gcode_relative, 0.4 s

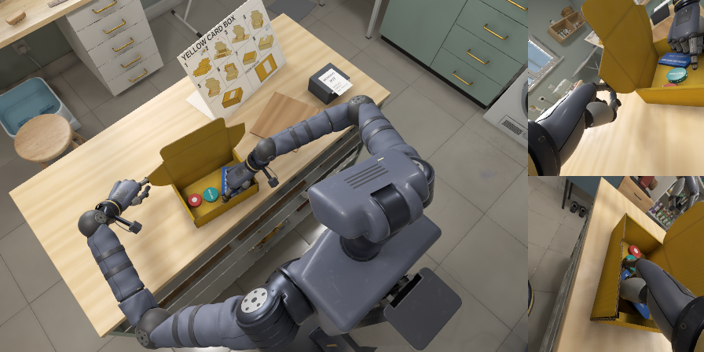R 470 4 867, 1 4 -100, 33 94 4, 0, tips 33 79 94, 29 111 121, 6 40 64, -10 37 59, -22 38 55. L 615 273 981, 15 -22 -96, -52 81 -26, 0, tips 33 -78 94, 29 -110 121, 5 -40 64, -10 -38 59, -22 -37 55. Base. Camera 24 260 2025, 34 -28 -90, -66 -75 -1

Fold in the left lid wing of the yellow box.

T1 G91 G1 X0.0 Y0.0 Z0.0 A0.0 B0.0 C0.0 S0.1
T2 G91 G1 X-51.8 Y-17.6 Z-7.3 A-3.5 B-2.4 C0.9 S0.0
M100 (base) 0.1 0.0 0.0
